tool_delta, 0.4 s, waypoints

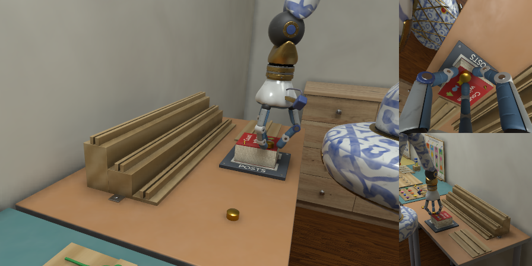R 179 225 639, -1 100 1, -97 -1 24, 32, tips 0 -24 146, 20 12 146, -20 12 146. Base. Camera 301, 1 31 95, 100 -5 0

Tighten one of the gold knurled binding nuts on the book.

R500500500500500393499i500500500m500500500 B500500500
